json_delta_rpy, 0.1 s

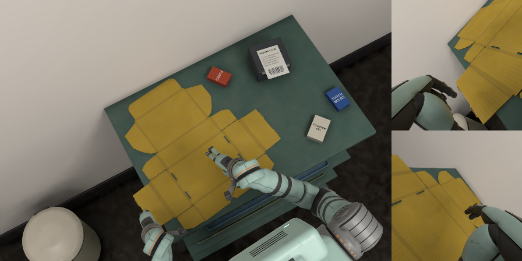R 433 -110 879, -1 0 -100, 100 9 -1, 81, tips 12 -31 89, 18 110 90, 3 110 91. L 430 167 835, 2 0 -100, -100 1 -2, 52, tips 13 5 104, 13 -82 105, 6 -36 62. Base. Camera 37 166 2469, 33 -16 -93, -56 -82 -5

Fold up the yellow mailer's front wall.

{"right": {"position": {"x": 6.1, "y": -0.9, "z": -4.3}, "rotation": {"roll": -0.1, "pitch": -0.2, "yaw": 4.0}}, "left": {"position": {"x": -7.3, "y": -20.2, "z": 0.7}, "rotation": {"roll": 0.2, "pitch": -1.1, "yaw": -0.6}, "grip": 0.46, "thumb": {"thumb_x": 0.0, "thumb_y": -3.5, "thumb_z": -4.5}, "index": {"index_x": 0.0, "index_y": 3.3, "index_z": -3.0}}}
